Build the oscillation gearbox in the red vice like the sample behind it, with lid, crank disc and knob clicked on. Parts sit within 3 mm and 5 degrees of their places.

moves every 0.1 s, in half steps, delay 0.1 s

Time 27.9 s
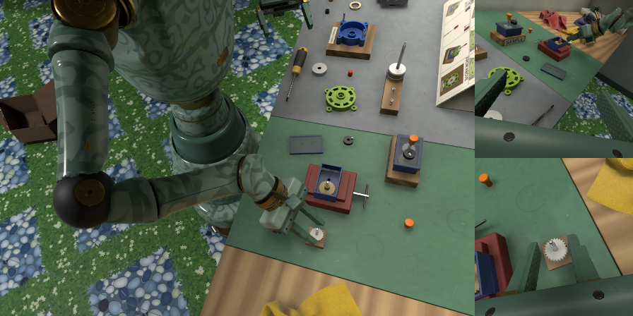C558 R513689313562572468454500411035e423612304 L506660442519523405403490478110e466626557

hold
hold
hold
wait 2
R500488500
R500474500
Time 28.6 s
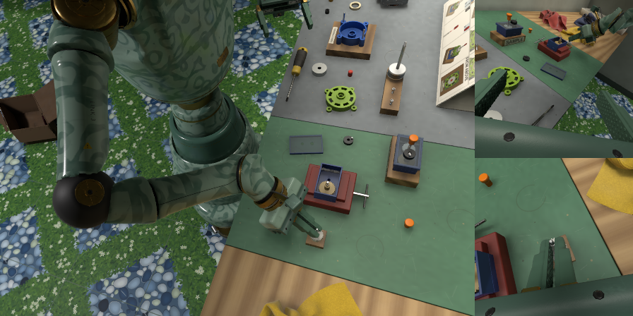C558 R513689313562572468454500411005e423612304 L506660442519523405403490478110e466626557

R501454504
R503438512
R511428532
R519428555e526480497
R527444580
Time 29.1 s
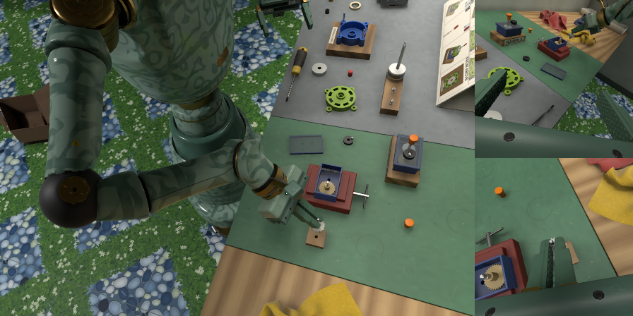C558 R514677315562572468454500411005e421608302 L506660442519523405403490478110e466626557

R531464595
R533486601
R530504598
R521530573
R514552546
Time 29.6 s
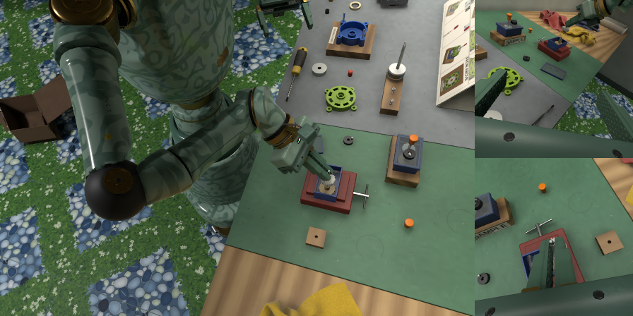C558 R521669339562572468454500411005e438611306 L506660442519523405403490478110e466626557

R506550521
R500534508
R498516501
hold
hold
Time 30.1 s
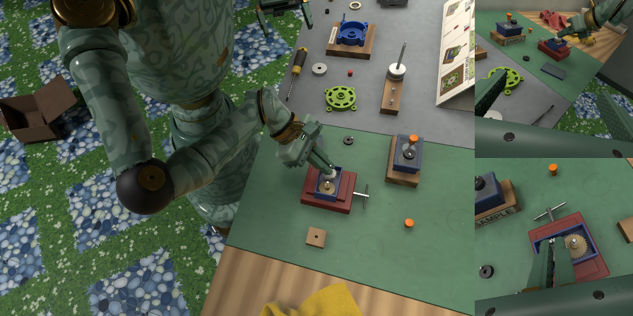C558 R523679345562572468454500411005e443618311 L506660442519523405403490478110e466626557

hold
hold
R500498500
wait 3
R500500500
R500504500
R499508498
R499510498
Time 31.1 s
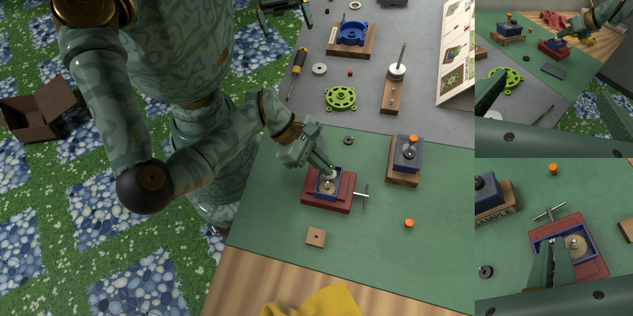C558 R523680345562572468454500411005e443618311 L506660442519523405403490478110e466626557

R498510501
R499510502
R500512500
R500510500
R500506500
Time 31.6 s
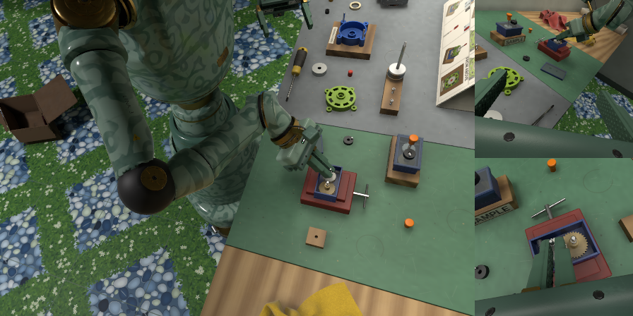C558 R523683345562572468454500411005e443620311 L506660442519523405403490478110e466626557

R500504500
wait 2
R500500500
R500500500500500500515
R500498500500500500506
hold
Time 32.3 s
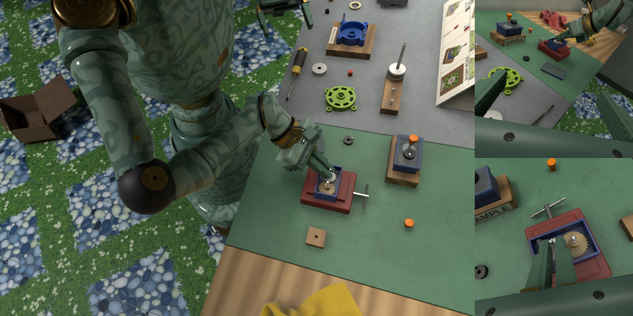C558 R523683345562572468454500411019e443620311 L506660442519523405403490478110e466626557

R500498500
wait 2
R493492504
R484484510e498490494
R472480526501496502500
R463482541501490502540
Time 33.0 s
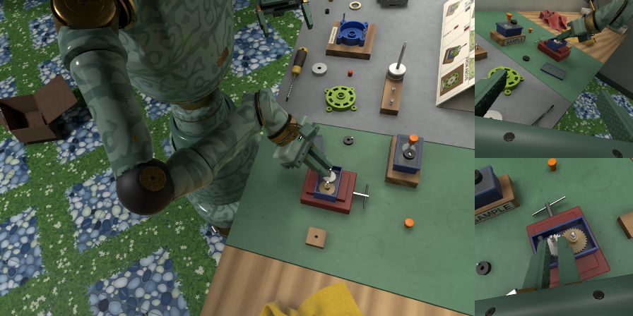C558 R521681346562572468454500411011e443619311 L506660442519523405403490478110e466626557

R462498560501480504540
R465518573502470506540
R470532584502464506529
R470536584502464506500
R473532577502468506500
